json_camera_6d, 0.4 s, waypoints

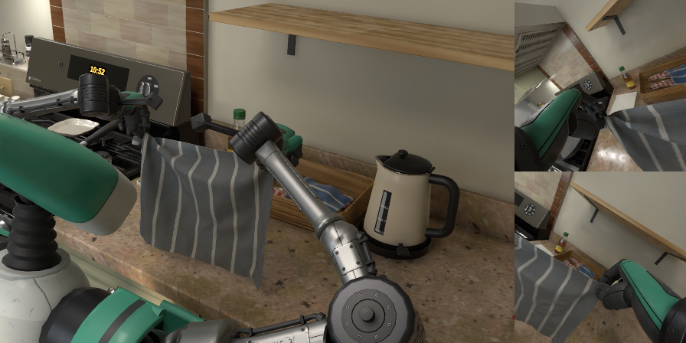R 19 -8 1026, -2 62 78, 38 -72 58, 0, tips 15 49 121, 21 57 126, 4 56 125, -13 51 122, -28 53 109. L -251 -81 1180, 6 67 74, -10 74 -66, 0, tips 14 -47 121, 22 -58 125, 4 -55 123, -13 -53 122, -27 -55 110. Base. Camera 1638, 4 -91 -42
{"right": {"position": [0.019, -0.008, 1.026], "rotation": [-0.926, -0.309, 0.218, 0.378, -0.719, 0.583], "gripper": 0.000, "thumb": [0.015, 0.049, 0.121], "index": [0.021, 0.057, 0.126], "middle": [0.004, 0.056, 0.125], "ring": [-0.013, 0.051, 0.122], "little": [-0.028, 0.053, 0.109]}, "left": {"position": [-0.251, -0.081, 1.180], "rotation": [0.993, 0.036, -0.116, -0.104, 0.743, -0.661], "gripper": 0.000, "thumb": [0.014, -0.047, 0.121], "index": [0.022, -0.058, 0.125], "middle": [0.004, -0.055, 0.123], "ring": [-0.013, -0.053, 0.122], "little": [-0.027, -0.055, 0.110]}, "base": [0.000, 0.000, 0.000]}

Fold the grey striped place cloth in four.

{"right": {"position": [0.020, 0.004, 1.029], "rotation": [-0.927, -0.312, 0.208, 0.374, -0.718, 0.587], "gripper": 0.000, "thumb": [0.019, 0.069, 0.110], "index": [0.020, 0.039, 0.119], "middle": [0.005, 0.049, 0.121], "ring": [-0.013, 0.052, 0.122], "little": [-0.028, 0.054, 0.109]}, "left": {"position": [-0.247, -0.063, 1.188], "rotation": [0.995, 0.031, -0.096, -0.087, 0.745, -0.661], "gripper": 0.000, "thumb": [0.017, -0.057, 0.117], "index": [0.021, -0.048, 0.121], "middle": [0.004, -0.054, 0.123], "ring": [-0.013, -0.053, 0.122], "little": [-0.027, -0.055, 0.110]}, "base": [0.000, 0.000, 0.000]}
